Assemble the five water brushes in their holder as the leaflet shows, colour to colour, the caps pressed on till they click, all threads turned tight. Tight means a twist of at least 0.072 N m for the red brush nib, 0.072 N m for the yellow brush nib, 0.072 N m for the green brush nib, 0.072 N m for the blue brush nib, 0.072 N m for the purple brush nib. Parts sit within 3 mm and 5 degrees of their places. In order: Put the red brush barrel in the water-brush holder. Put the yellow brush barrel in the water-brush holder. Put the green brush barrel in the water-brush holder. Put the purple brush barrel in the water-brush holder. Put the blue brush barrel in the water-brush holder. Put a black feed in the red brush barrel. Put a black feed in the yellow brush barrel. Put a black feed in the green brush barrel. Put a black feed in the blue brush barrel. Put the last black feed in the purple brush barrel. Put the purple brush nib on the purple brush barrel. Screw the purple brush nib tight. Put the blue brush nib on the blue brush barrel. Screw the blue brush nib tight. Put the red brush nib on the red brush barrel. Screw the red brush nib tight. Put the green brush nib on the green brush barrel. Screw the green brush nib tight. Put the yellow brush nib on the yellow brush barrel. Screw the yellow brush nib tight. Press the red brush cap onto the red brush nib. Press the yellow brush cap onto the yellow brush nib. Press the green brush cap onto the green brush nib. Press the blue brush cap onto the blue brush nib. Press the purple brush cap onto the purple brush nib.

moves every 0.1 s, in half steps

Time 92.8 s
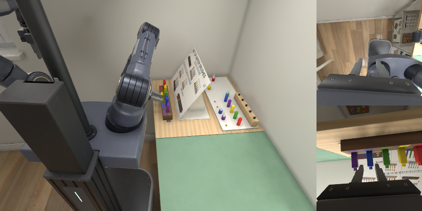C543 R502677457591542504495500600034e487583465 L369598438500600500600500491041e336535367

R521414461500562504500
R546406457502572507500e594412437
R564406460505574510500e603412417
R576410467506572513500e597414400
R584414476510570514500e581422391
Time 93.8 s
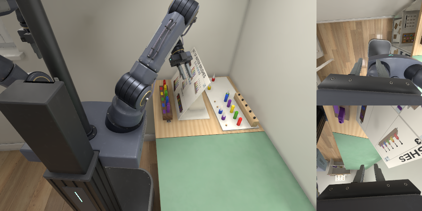C543 R535634445533565432590500544028e522547421 L369598438500600500600500491041e336535367

R603450509530554507500
R610462515535558504500
R614482521542560503500
R612504527546558498500
R607526533548560490500
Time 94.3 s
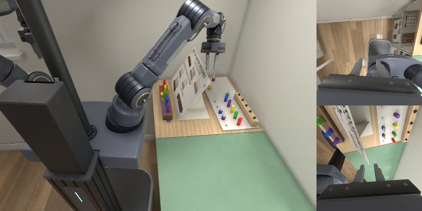C543 R567624450494588453599501487028e530550414 L369598438500600500600500491041e336535367

R605546539551560485500
R599566543551560478500
R594582546551556472500
R588592545549554467500e529524474
R583600546546552464500
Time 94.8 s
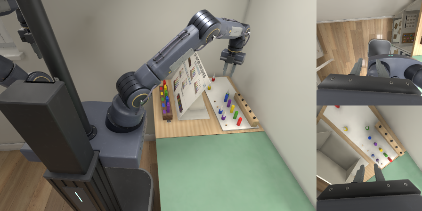C543 R594642461500600499579499439028e540559410 L369598438500600500600500491041e336535367

R579606545541550460500
R574606542537546458500
R569606538531544456500
R568604536527542457500
R556586534520534463500
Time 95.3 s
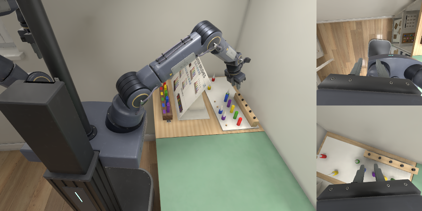C543 R616669471541589520546499411028e543570418 L369598438500600500600500491041e336535367

R541568526515524471500
R523540517508512484500
R505518508503504493500
hold
hold
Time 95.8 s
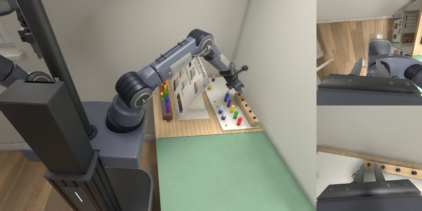C543 R622679474555581520535500406028e541580430 L369598438500600500600500491041e336535367

hold
R496500499
hold
R494498498
R494498498
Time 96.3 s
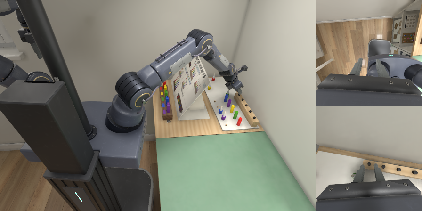C543 R622679474555581520535500406028e540580430 L369598438500600500600500491041e336535367

hold
hold
R508510501502502501500
R518522504
R519528505
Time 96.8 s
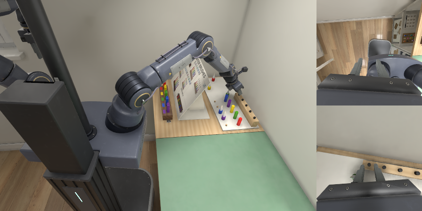C543 R624682475555581520534500406028e542583430 L369598438500600500600500491041e336535367

R515524506500500500472
R509514503
R504504501
hold
hold
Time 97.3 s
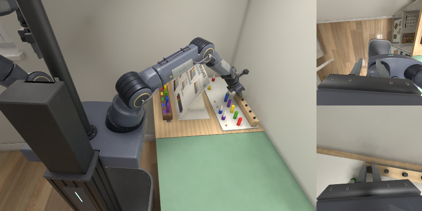C543 R626686476555581520534500406015e543589430 L369598438500600500600500491041e336535367

hold
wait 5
R499494497
hold
hold
hold
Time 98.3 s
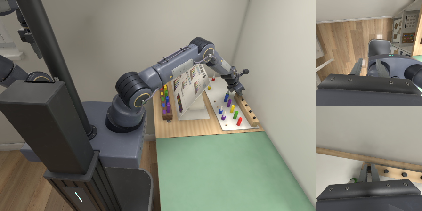C543 R626686476555581520534500406010e543588430 L369598438500600500600500491041e336535367

R498478499
R498456499
R498444499
R496440499
R487428501499498502500
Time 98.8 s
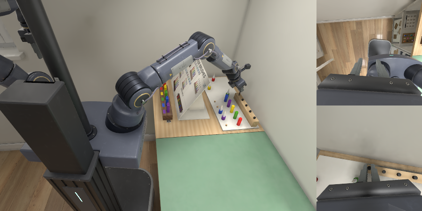C543 R626676476555581520534500406010e542581428 L369598438500600500600500491041e336535367

R471416504
R448402508499498504500
R429400512498496506500
R420398515497496507500
R413402515497496507500
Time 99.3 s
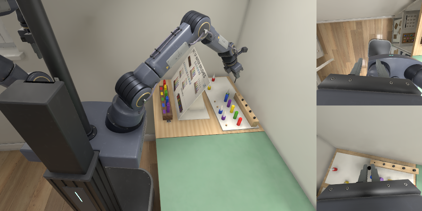C543 R612652479551583521537500407010e532559424 L369598438500600500600500491041e336535367

R408402517497496507500e448422468
R406406516497496507500
R405410516497496507500
R400412516495496507500
R398418515495498507500
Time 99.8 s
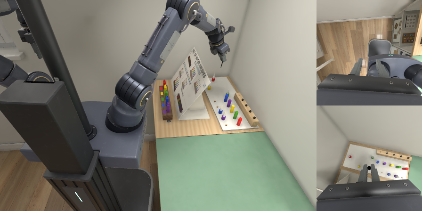C543 R587627483545587520541500409010e518541416 L369598438500600500600500491041e336535367

R394426516498500506500
R389444518499504504500
R387466518499506502500
R385500521500508500500
R385530523501506496500
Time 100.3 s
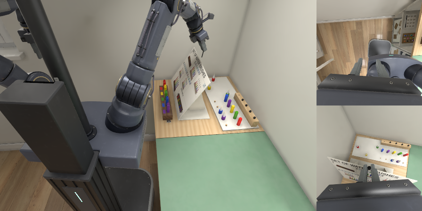C543 R558616488544588518537500407010e507533411 L369598438500600500600500491041e336535367

R388554525502504494500
R393566524502504494500
R397574524502504494500e468514556
R404576524503502493500
R405582525505502493500
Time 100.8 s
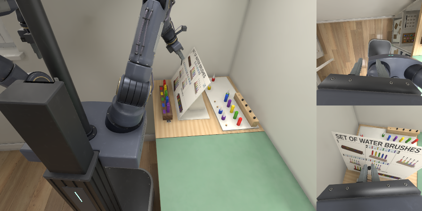C543 R531633495550585518534500406010e498535423 L369598438500600500600500491041e336535367

R406584523505502493500
R413582521502502494500
R420580519502500494500
R441568514
R463552508503500497500
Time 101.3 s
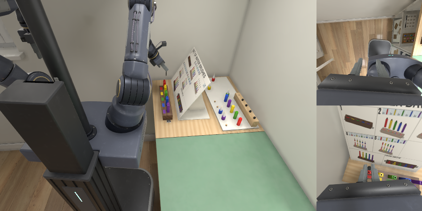C543 R509655501555581519534500406010e482545442 L369598438500600500600500491041e336535367

R484530503
R494510500
hold
hold
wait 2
R503498499
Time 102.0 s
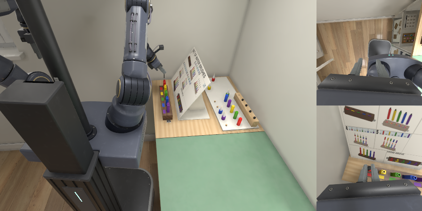C543 R507659502556581520533500406010e479547445 L369598438500600500600500491041e336535367

R503500499
R503500499
hold
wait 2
R499508497
R499518497
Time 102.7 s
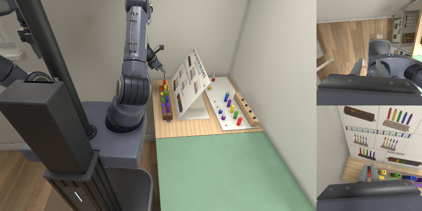C543 R507660502556581520533500406010e479548446 L369598438500600500600500491041e336535367

R499520497497500501500
R501516496
R501520496500500500500
R501526498
R500528500
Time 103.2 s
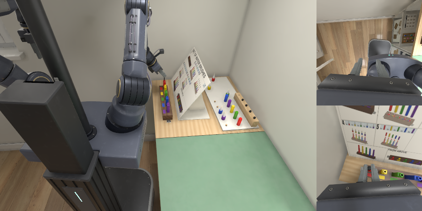C543 R507666501555581519533500406010e477552449 L369598438500600500600500491041e336535367

R501526498e500520517
R501526498
R501526498
R501516498
hold
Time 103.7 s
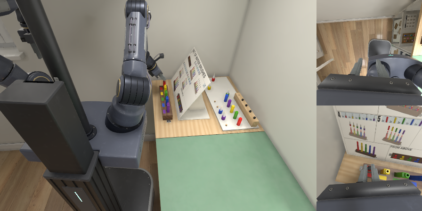C543 R507672502556581519533500406010e476556453 L369598438500600500600500491041e336535367

hold
hold
R501500498500500500513
hold
hold
R501498498
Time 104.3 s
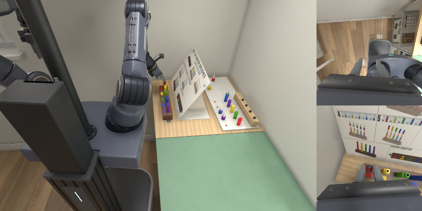C543 R507673501556581519533500406023e476556453 L369598438500600500600500491041e336535367

R499494497
R494482493
R492466486499500504505
R514448473497498509500
R543436460494494515500
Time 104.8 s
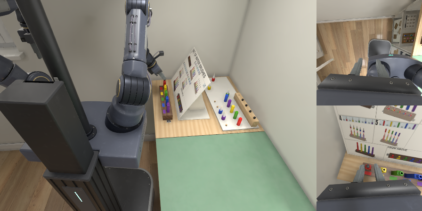C543 R507666499553583518534499406028e480550448 L369599438500600500600500491041e336535367

R564426449494494521500
R574422444491494524500
R580420445491492524500
R582420445490492522500
R583424448491492518500
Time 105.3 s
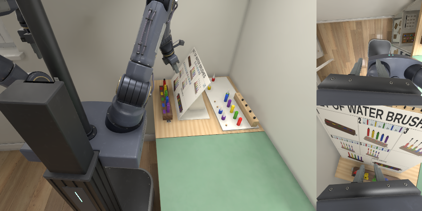C543 R526646485534593515540500408028e504536421 L369598437500600500600500491041e336535367

R587424449493492514500
R594428454495492509500
R601432459497492503500
R606446467502492494500
R615464472507492486500
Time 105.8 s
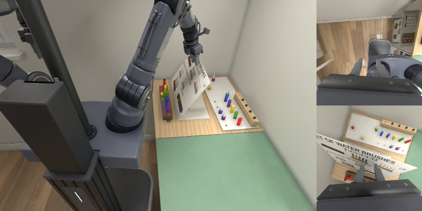C543 R549629475526596514545500411028e510532403 L369598438500600500600500491041e336535367

R619494474507492486500
R621520473505492487500
R618544469503494491500
R611554471504494495500
R607564470501494496500
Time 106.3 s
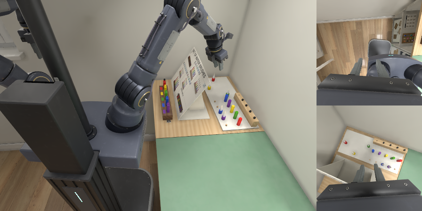C543 R583634467534592521552500414028e519538406 L369598438500600500600500491041e336535367

R603570470501492498500
R595576474e575568505
R595582474500494500500
R589586480500494500500
R582592486500494500500
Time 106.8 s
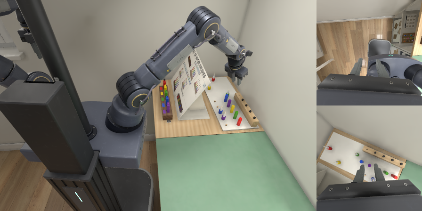C543 R610655460533592523556500417028e539557408 L369598437500600500600500491041e336535367

R572596495
R563598504501498498500
R543580512501498498500
R526562512
R510528508
